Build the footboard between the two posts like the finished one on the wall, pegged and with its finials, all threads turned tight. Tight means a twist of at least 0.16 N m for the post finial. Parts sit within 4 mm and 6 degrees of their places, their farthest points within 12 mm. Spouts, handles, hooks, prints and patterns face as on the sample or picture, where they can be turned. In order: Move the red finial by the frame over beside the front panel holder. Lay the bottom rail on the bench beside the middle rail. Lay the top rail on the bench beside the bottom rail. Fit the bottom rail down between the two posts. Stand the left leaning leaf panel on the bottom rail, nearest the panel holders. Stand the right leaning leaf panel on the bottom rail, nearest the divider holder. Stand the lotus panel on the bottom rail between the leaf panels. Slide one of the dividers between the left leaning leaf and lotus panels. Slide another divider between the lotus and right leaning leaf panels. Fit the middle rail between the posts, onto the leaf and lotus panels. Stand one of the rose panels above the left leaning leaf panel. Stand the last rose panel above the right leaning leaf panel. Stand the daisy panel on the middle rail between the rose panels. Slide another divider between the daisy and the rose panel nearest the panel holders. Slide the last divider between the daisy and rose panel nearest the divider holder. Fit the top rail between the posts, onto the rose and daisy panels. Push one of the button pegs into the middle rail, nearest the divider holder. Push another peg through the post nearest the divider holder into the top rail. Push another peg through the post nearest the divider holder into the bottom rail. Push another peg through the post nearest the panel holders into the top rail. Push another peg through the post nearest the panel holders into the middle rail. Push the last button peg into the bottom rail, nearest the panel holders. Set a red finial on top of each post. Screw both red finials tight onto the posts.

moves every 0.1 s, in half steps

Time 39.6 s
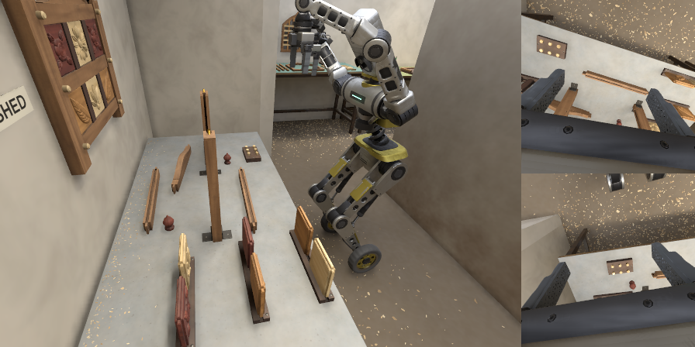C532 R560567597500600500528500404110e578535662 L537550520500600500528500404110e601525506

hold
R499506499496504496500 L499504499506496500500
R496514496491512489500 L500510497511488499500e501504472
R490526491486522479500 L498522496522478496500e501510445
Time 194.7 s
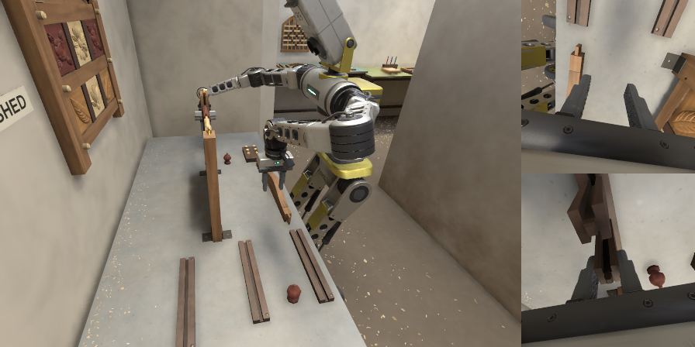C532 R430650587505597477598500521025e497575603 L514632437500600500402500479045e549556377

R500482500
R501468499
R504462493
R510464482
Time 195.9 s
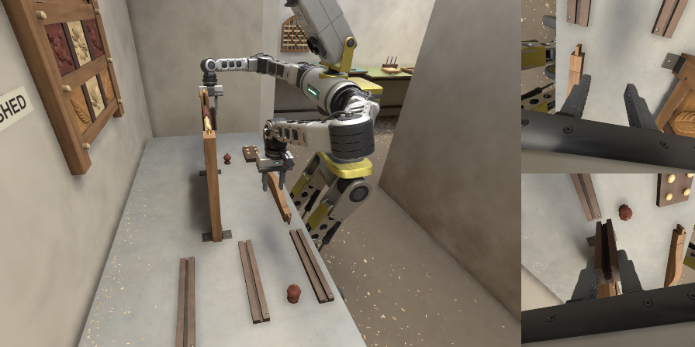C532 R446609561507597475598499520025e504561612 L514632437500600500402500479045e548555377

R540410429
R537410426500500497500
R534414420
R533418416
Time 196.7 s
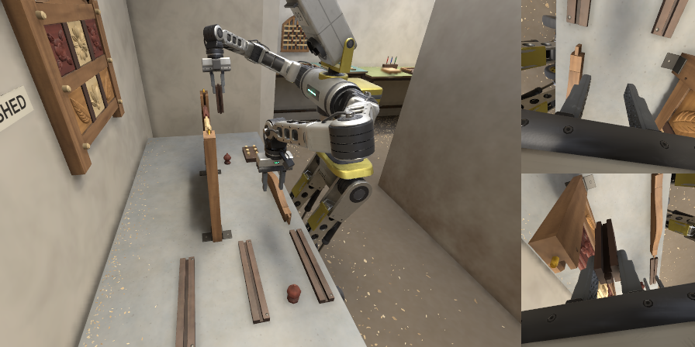C532 R459574524508597475598497520025e494546597 L514631437500600500402500479045e549556377

R512440395e468456422 L500500500
R507446391e470458411
R503454387e475460402
R498460385500498503500e481466396
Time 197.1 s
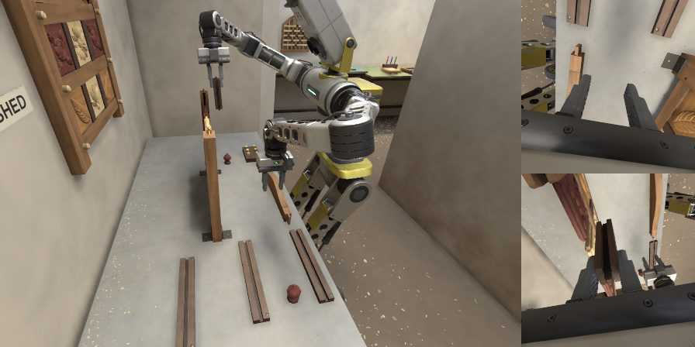C532 R461563500508597475598497520025e487536577 L514632437500600500402500479045e548556377

R495468383e487470389
R494472381500500503500
R492480380500500503500
R493486383
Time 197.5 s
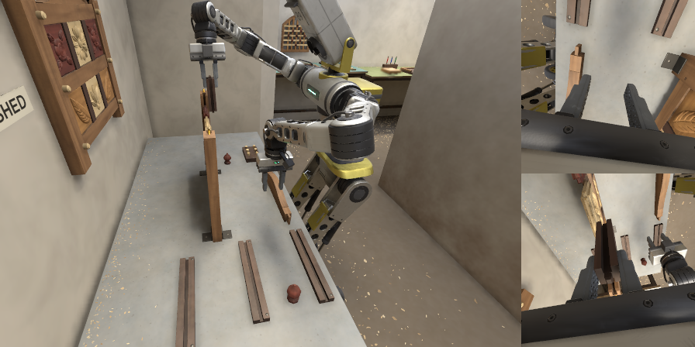C532 R460558475507597476598498521025e486531552 L514631437500600500402500479045e548556377

R493502394500500503500
R493516410
R493526442500500503500
R494530473e503508481
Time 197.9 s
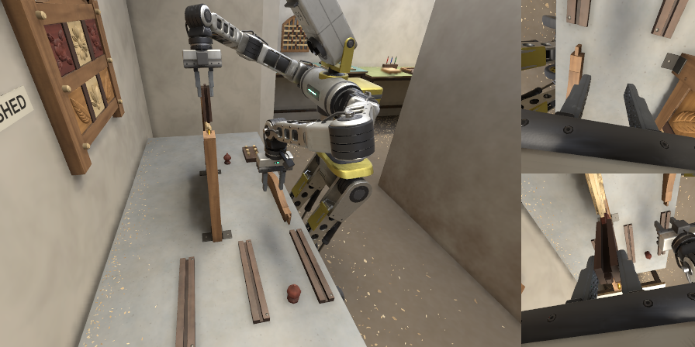C532 R459561458506597477598499521025e489532530 L514632437500600500402500479045e548556377

R498520493
hold
R500500500
hold
R499502501
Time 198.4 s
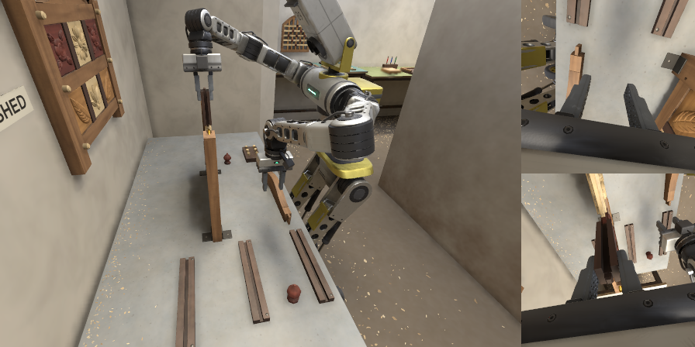C532 R458563458506597476598499521025e489533530 L514632437500600500402500479045e548556377

R499510501499498501500
R499520501
R500524500499498501500
R500526500
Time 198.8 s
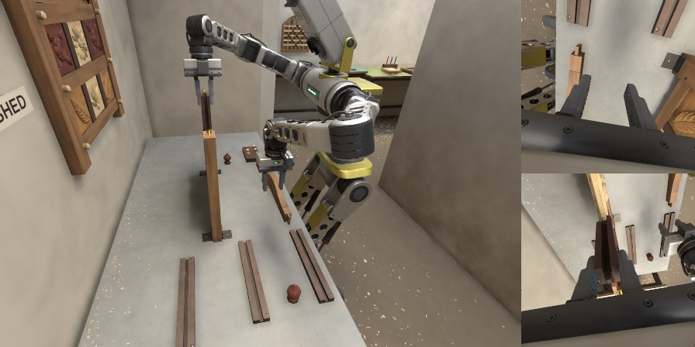C532 R458567458505597476597501522025e488534533 L514632437500600500402500479045e548556377

R500536500
R500550500
R500568500
R500578500e484530518
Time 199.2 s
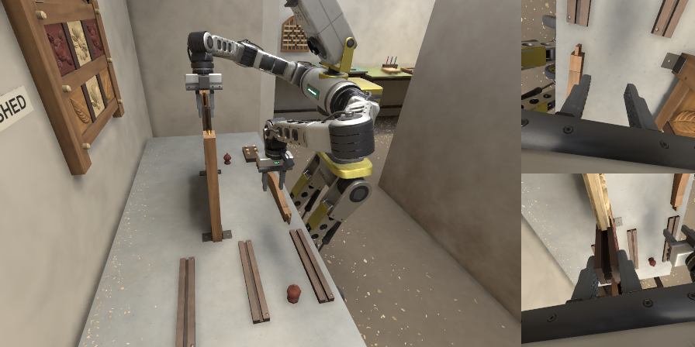C532 R458579458505597476597501522025e485539536 L514632437500600500402500479045e549556377

R500582500e487530515
R500576500
R500560500
R500542500
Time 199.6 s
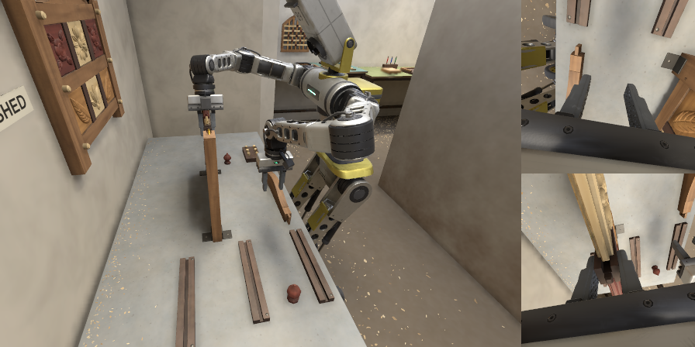C532 R458593458505597476597501522025e482546538 L514632437500600500402500479045e549556377

R500528500
R500522500
R500516500
hold
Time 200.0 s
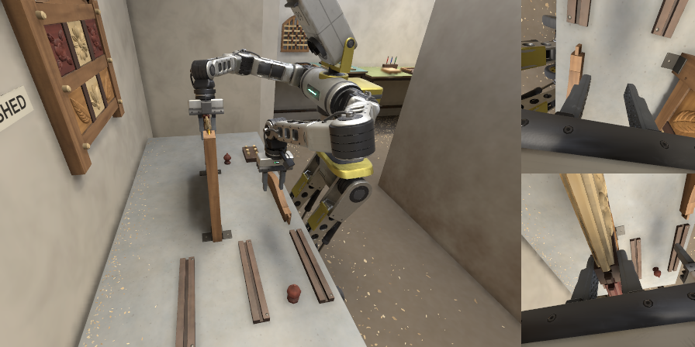C532 R458596458505597475598501522025e481548539 L514631437500600500402500479045e549556377

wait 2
R499506499
R499504499501500501521
R500502500
hold
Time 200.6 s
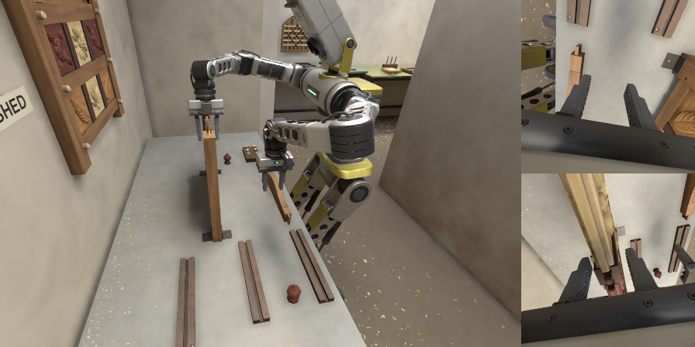C532 R458597458504597476598501522046e481548539 L514632437500600500402500479045e549556377

R499500501
R499496501
R500480500
R500460500500500500504
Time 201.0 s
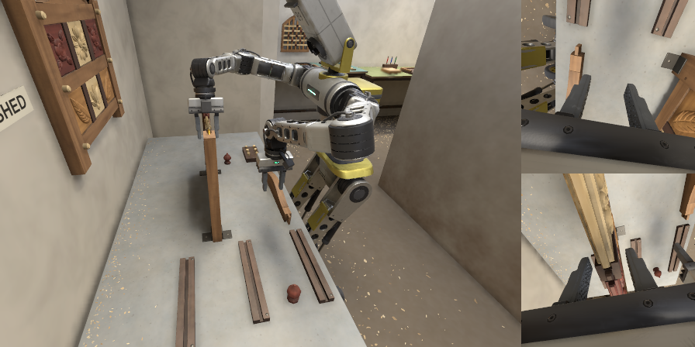C532 R458594458504597476598501522050e482547539 L514631437500600500402500479045e549556377

R500446500
R497440503e511468497
R486448522e506470508
R473460545
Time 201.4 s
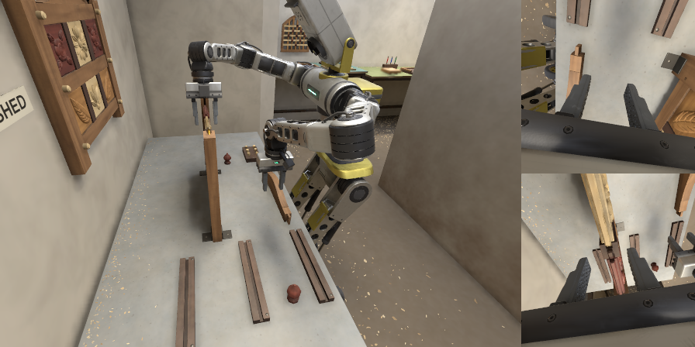C532 R456583461504597476597501522050e483541539 L514631437500600500402500479045e549556377

R453472573503502500500
R441482592
R434490602504502501500e495498560
R433498607504502501500e496500558
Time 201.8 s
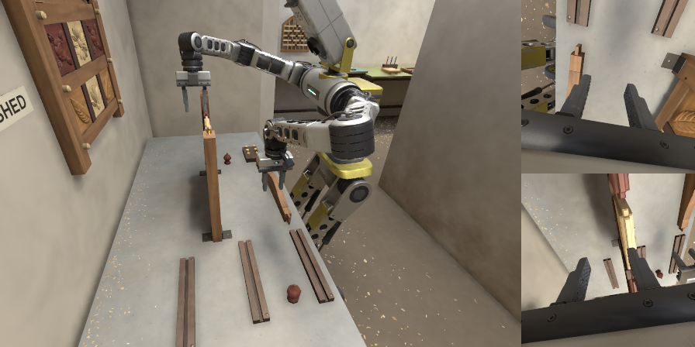C532 R444579481503598478598501521050e482541550 L514631437500600500402500479045e549556377

R433500607504502501500e498504552
R435504608504502501500e498508547
R438508608504502501500e499508543
R442512609504502501500e501510541
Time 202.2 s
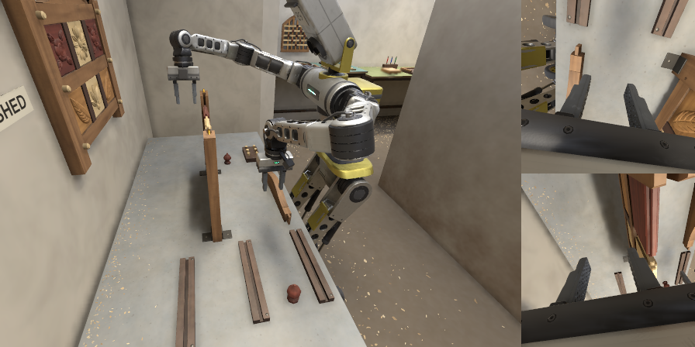C532 R430580505503598481598501520050e481542560 L514631437500600500402500479045e549556377

R449520613507502501500e501512541
R455528616509502502500e501516544
R463536615509502502500e502518548
R469544615509500502500e507516549
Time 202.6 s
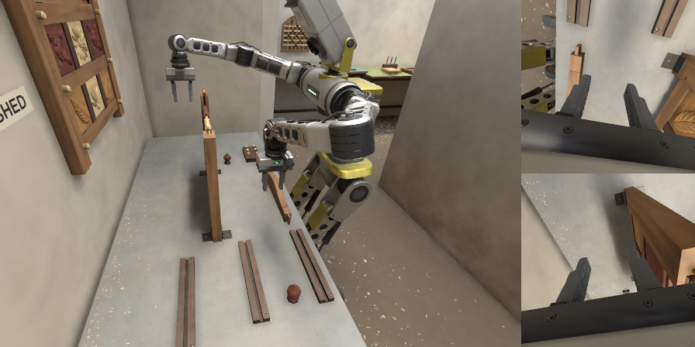C532 R421587529501599486598501518050e482545570 L514632437500600500402500479045e549556377

R479550613511500502500
R487554613511500502500
R496560609511500502500
R501568609511500502500
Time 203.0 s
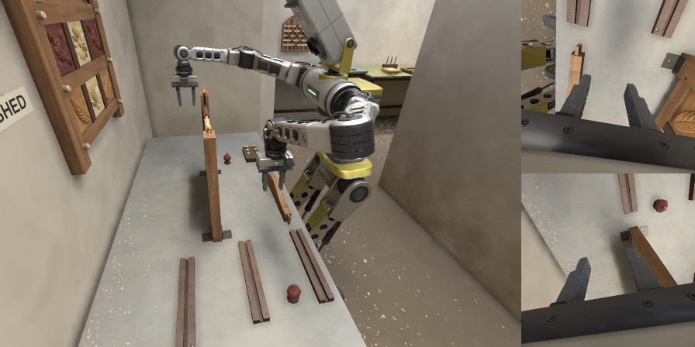C532 R419599553500600494598501519050e484550582 L514631437500600500402500479045e549556377

R508572604514498502500
R514574601514498502500e528522558
R516574598513500504500
R518576600513500501500
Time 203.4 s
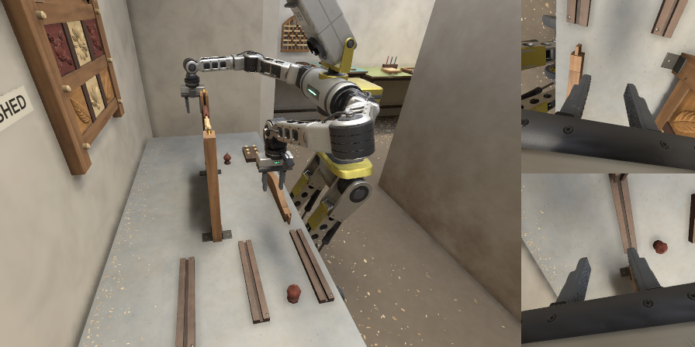C532 R422615575498600504598501520050e490556595 L514631437500600500402500479045e549556377

R518578600513498501500
R519576598514498502500
R519570592511498502500
R515562581511500502500
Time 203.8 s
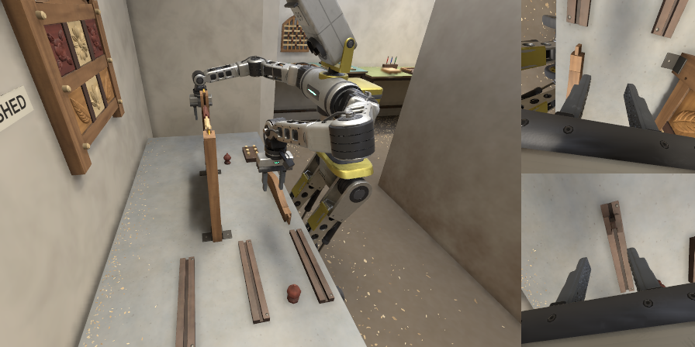C532 R425631596497599513598500521050e496562603 L514631437500600500402500479045e549556377

R512548562509500502500e512510516
R506532541506500500500
R504514520503500500500
hold
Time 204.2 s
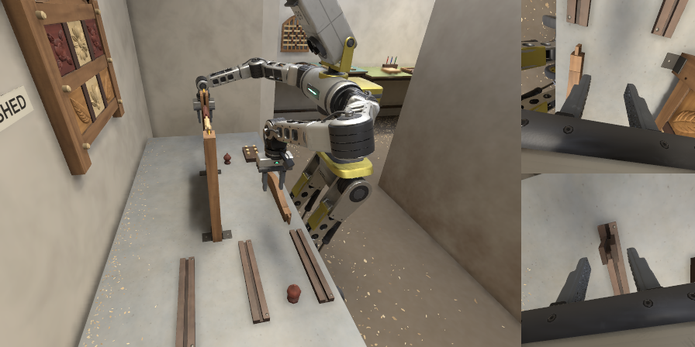C532 R427637603497599517598500521050e498564605 L514632437500600500402500479045e548555377

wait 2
R500500500
hold
R499508501
R499520501
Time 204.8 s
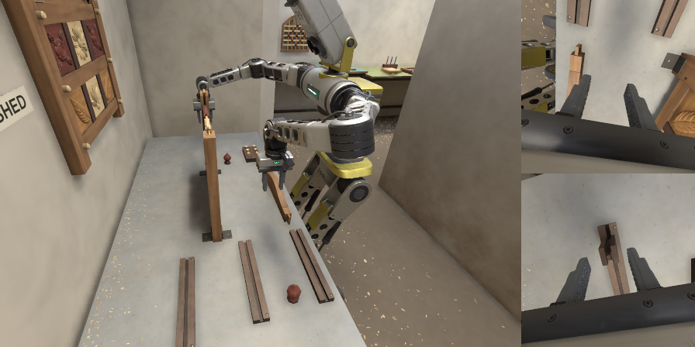C532 R427638603497598517598500521050e498565605 L514631437500600500402500479045e548555377

R500536500
R500550500
R500550500
R500540500
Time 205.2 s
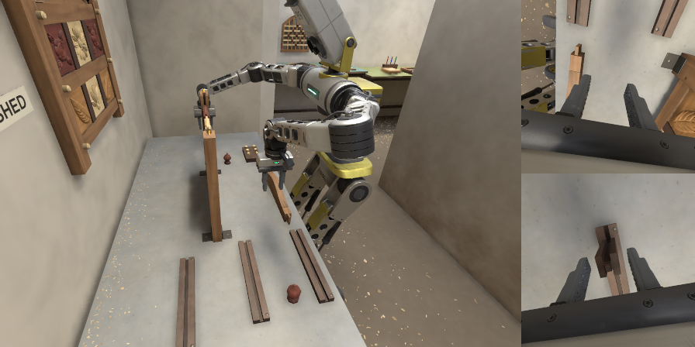C532 R427648604497598517598500521050e496569603 L514632437500600500402500479045e548555377

R500524500
hold
hold
R500500500501500501460
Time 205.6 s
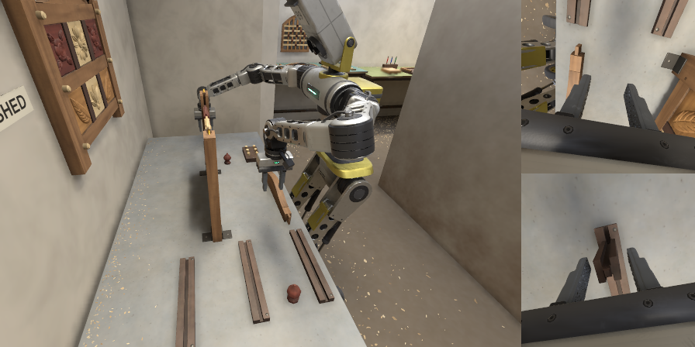C532 R427650604497598517598500521050e496570603 L514631437500600500402500479045e548555377

R500500500501500501460
R500500500500500500460
R500500500500500500475
hold
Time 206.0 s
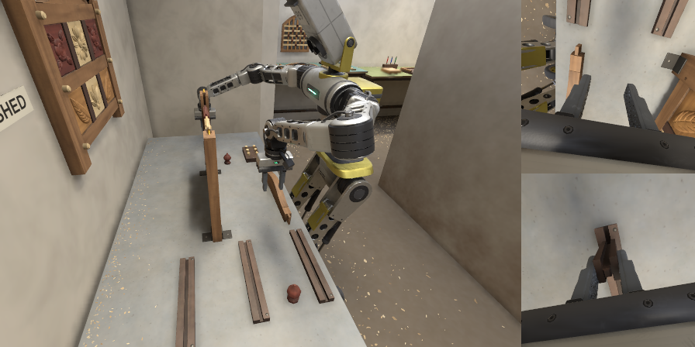C532 R427650604496598518598500521025e496570603 L514632437500600500402500479045e548555377

hold
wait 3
R499484501
R499470499
R500464492497500500500
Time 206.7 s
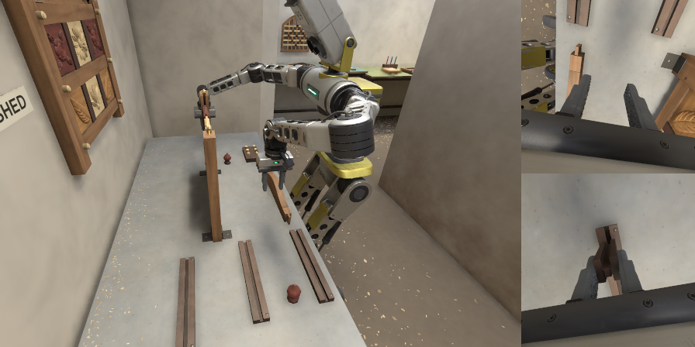C532 R427647604496598518598500521025e496569604 L514631437500600500402500479045e548555377

R498466482
R494456465497502497500
R491444444494502495500
R489430428491502495500e483468480 Le500498500
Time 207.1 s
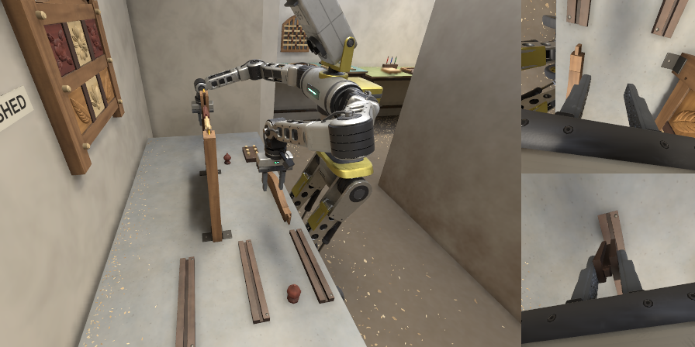C532 R426637596498599514598499520025e495566603 L514632437500600500402500479045e548555377

R487422419490502496500
R489418414490502496500
R491418414491502495500
R494418414491500498500
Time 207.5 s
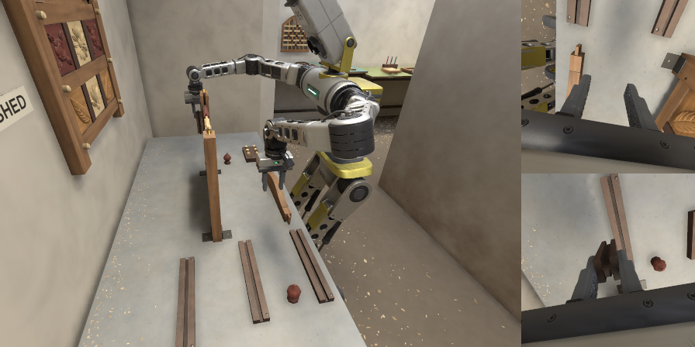C532 R423620578501600508598498519025e491559597 L514632437500600500402500479045e548555377

R496420412493500499500
R500420411493500502500e487460467
R503420411493500502500
R507422412494500503500
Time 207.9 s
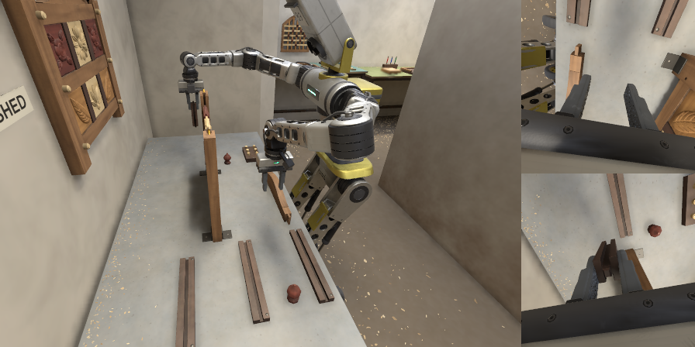C532 R423603559500600503598499519025e488551590 L514632437500600500402500479045e549556377

R508424410493500505500
R511426410495498506500
R514426410495498506500
R515426409495498506500e496458456
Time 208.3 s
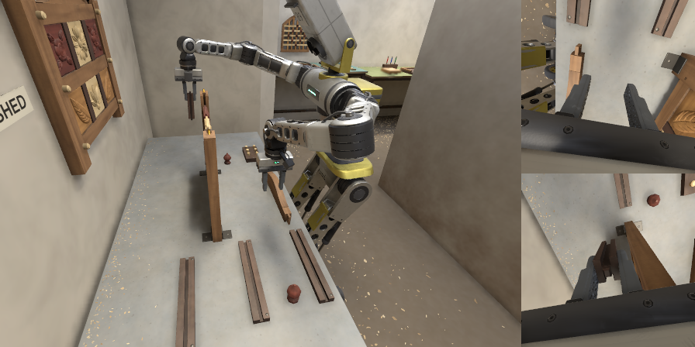C532 R425586540496600499598504520025e486544582 L514631437500600500402500479045e549556377

R518428408495498509500e495460455
R521428408498498509500e497462449
R524432408499498507500e498464442
R528436407e501464433
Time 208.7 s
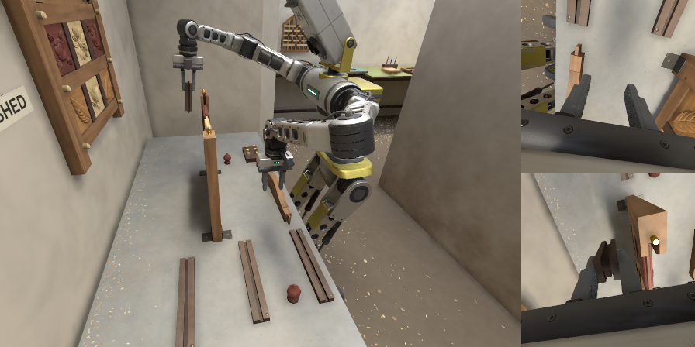C532 R430571520490599497597510521025e485536570 L514632437500600500402500479045e548555377

R535442408503500503500e503464428
R545454414510500501500e508468426
R554470422515500498500e510474426
R560492436519500493500e511484431
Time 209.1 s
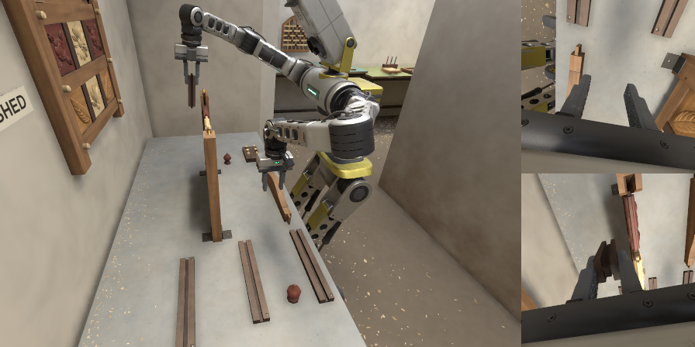C532 R439561502490599503597509522025e486529554 L514632437500600500402500479045e548555377

R563506449522502490500e515484438
R551510465518502492500e515484454
R536506478511502494500e508490470
R518504489507500495500e506498484
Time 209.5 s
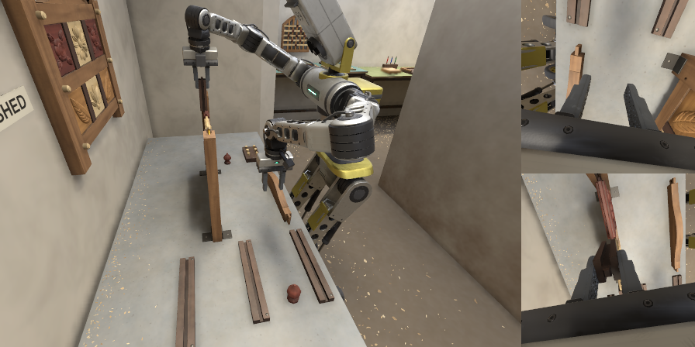C532 R450562493496599516598501521025e489526544 L514631437500600500402500479045e548555377

hold
R500500500500500500500
hold
hold
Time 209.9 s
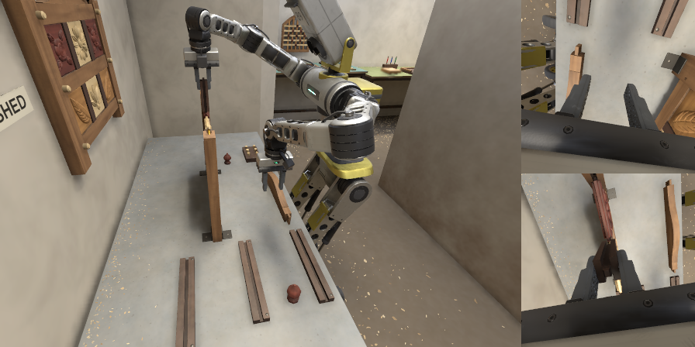C532 R451563493497598517598500521025e489526543 L514632437500600500402500479045e548555377

R499510499
R499520499
R500526500
R500528500
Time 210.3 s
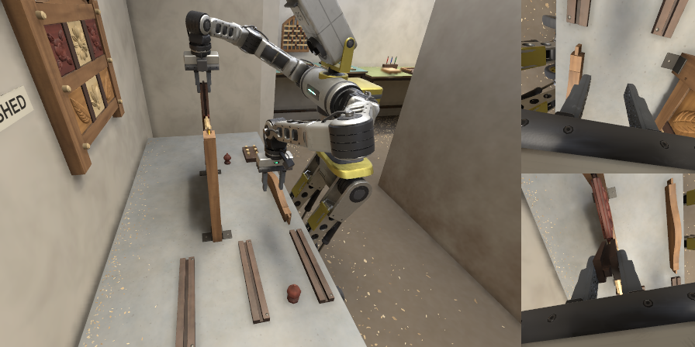C532 R451566493496598517598500521025e488527544 L514632437500600500402500479045e548555377

R500536500
R500550500
R500568500
R500578500e486524512
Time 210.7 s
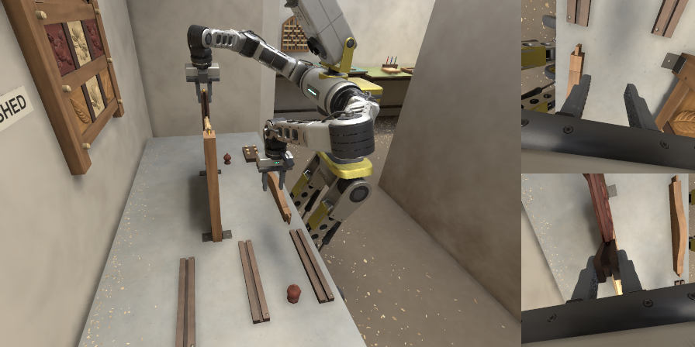C532 R451577493496598517598500521025e485532547 L514631437500600500402500479045e549555377

R500582500
R500576500
R500560500
R500542500
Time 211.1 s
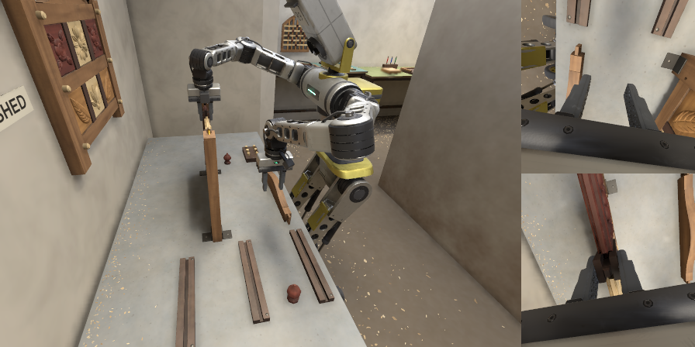C532 R451593493496598517598500521025e483538549 L514632437500600500402500479045e549555377

R500528500
R500522500
R500516500
hold
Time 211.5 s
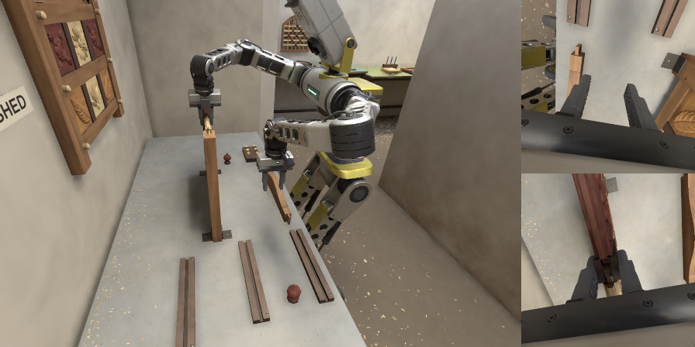C532 R451596493496598517598500521025e482540549 L514631437500600500402500479045e549555377

hold
R499506501
R499504501501500499521
hold
R499500499
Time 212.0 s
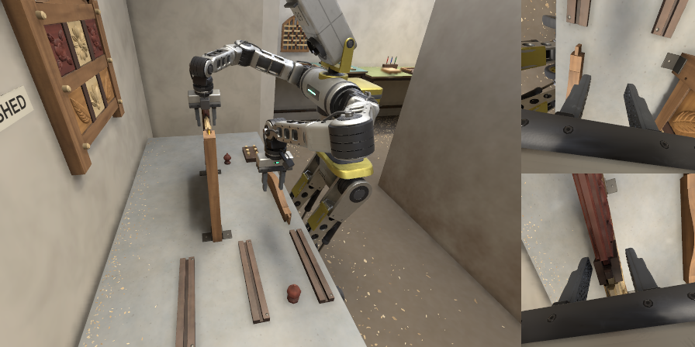C532 R451597493497598518598499521046e482540549 L514632437500600500402500479045e548556377

hold
R500496500 L500502503
R500482500 L502508515
R500462500 L507518534500498500500
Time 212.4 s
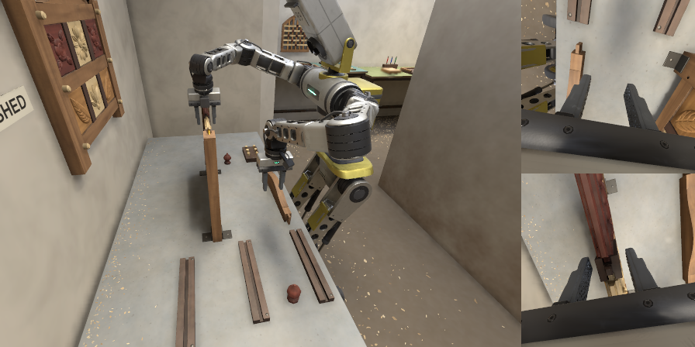C532 R451594493497598518598499521046e482540549 L515633440500600500402500479045e547556378

R501444499499500501497e511470497 L513532557
R506436500500500500497e514466496 L517544577500498500500
R521444503 L524556589
R543462506500502500500 L529562593
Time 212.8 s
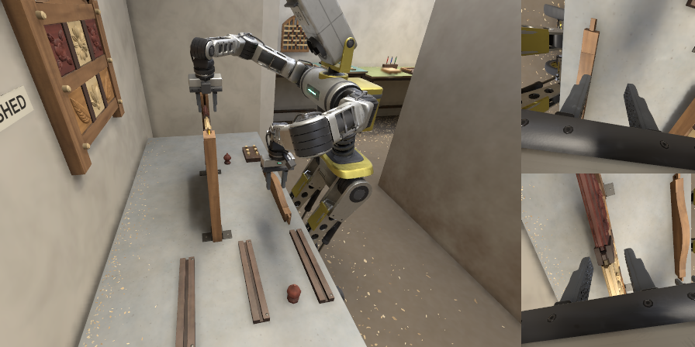C532 R454582493497598518598499521043e485533549 L519643456500600500402500478045e530560387

R561482510 L530558589
R576502512500502500500 L528552579
R583532513499502499500e503494538 L520540558
R584558514497502497500e499504540 L513526539
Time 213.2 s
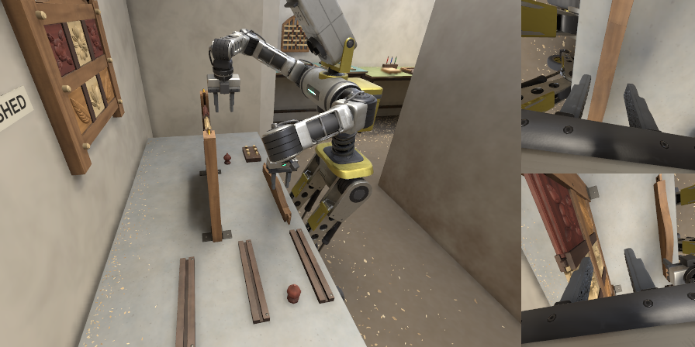C532 R470585496496599517598500519043e486531556 L524653471500600500403500478045e515573403

R583578516494502497500e493518537 L505512518
R577590516493500496500e490526532
R572596516493498496500
R567596515494498497500
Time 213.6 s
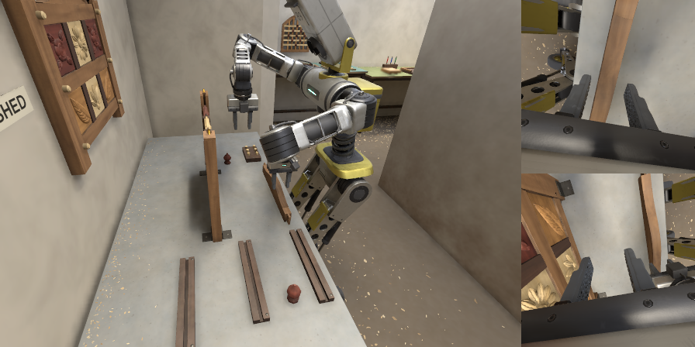C532 R486605499498599512598500520043e484535563 L524654473500600500403500478045e514574406

R566598516494498497500 L500500500
R563598517493498499500
R562600515491500498500e487544499
R562600515491500498500
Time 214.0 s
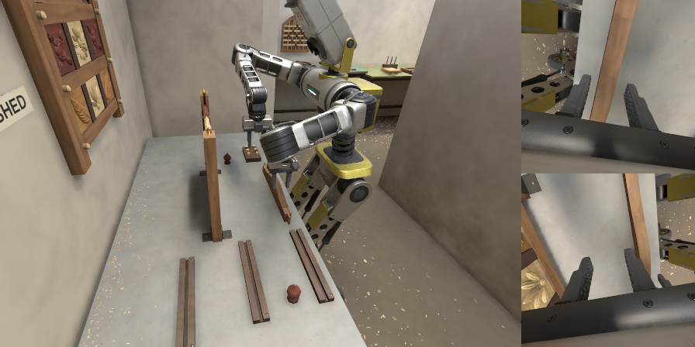C532 R500626502499600507598499520043e481545564 L524654473500600500403500478045e514574406

R562600515493498499500
R560598517493498499500
R556592516494498497500
R549580512494498497500
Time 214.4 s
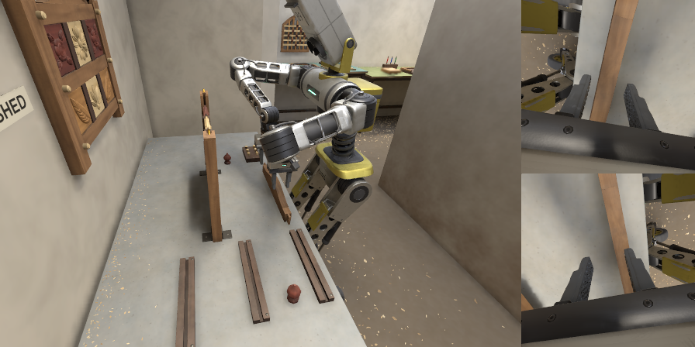C532 R511644505500600502598499521043e478558560 L524654473500600500403500478045e514574405

R536560508
R522540506497500500500
R510520504
R503506500
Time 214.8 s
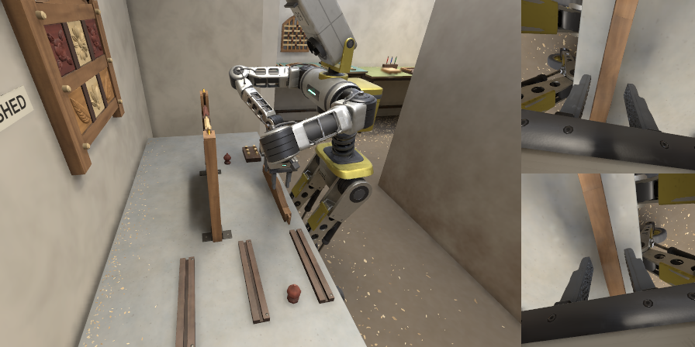C532 R517654507501600500598499522043e478566558 L524654473500600500403500478045e514574405

hold
hold
R499516501 L500516500
R499534501e501520493 L500534500
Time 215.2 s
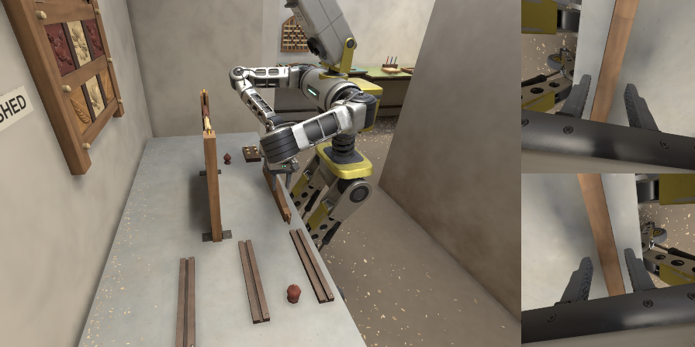C532 R517656507501600500598499522043e478567558 L524656473500600500403500478045e514575406

R499552501e501528490 L500554500
R499560501 L500564500500502500500
R499554501 L500556500
R500540500 L500538500
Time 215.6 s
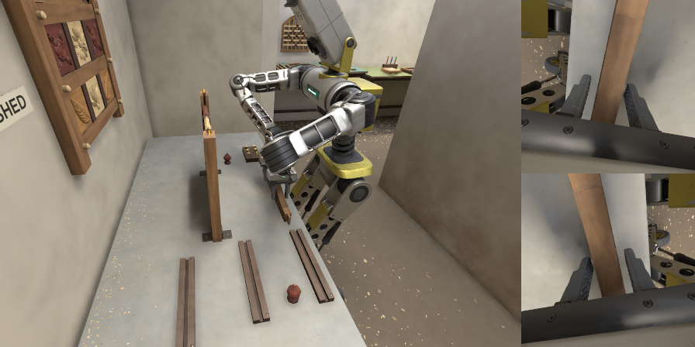C532 R516668507501600500598499522043e479575556 L524668473500600500402500478045e515583407

R500520500 L500518500500500500500
R500506500
L500500500
R500500500500500500460 L500500500500500500460
R500500500500500500460 L500500500500500500460
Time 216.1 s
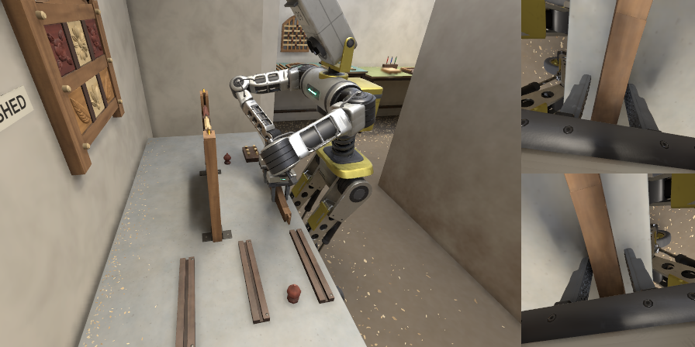C532 R516670507501600500598499522037e479577556 L524670473500600500402500478043e515584408

R500500500500500500463 L500500500500500500460
L500500500500500500490
L500500500500500500490
L500500500500500500490
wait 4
R499482499 L500482500e496486499
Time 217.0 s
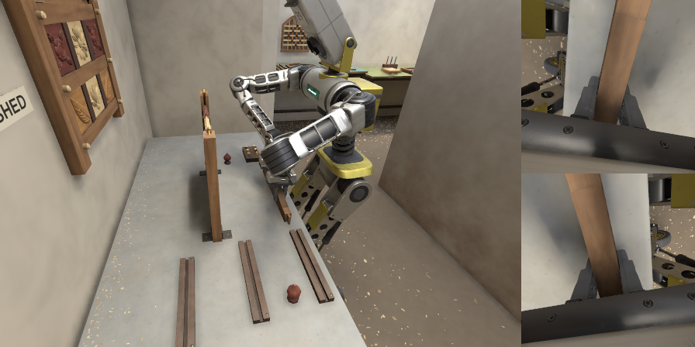C532 R517669507501600500598499522026e479577556 L524669473500600500402500478026e515584408

R497462500 L497462500e493470496
R491436498 L490436499
R483416495 L481416497
R468402493 L468400493
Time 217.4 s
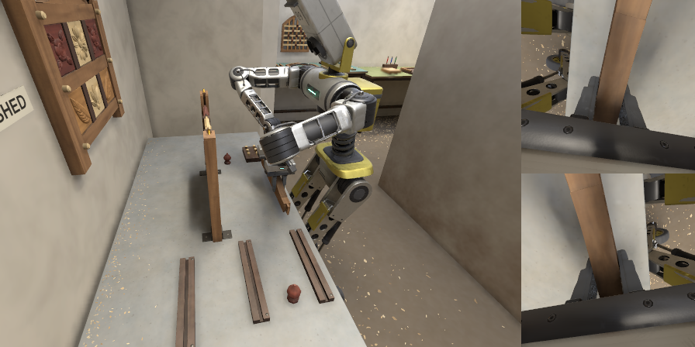C532 R514654506500600500598500522026e478567558 L522654472500600500402500478026e514575406

R457396491 L457394491
R448396488 L447396490
R444398487e514426532 L444398487
R443400486e517432532 L441398487
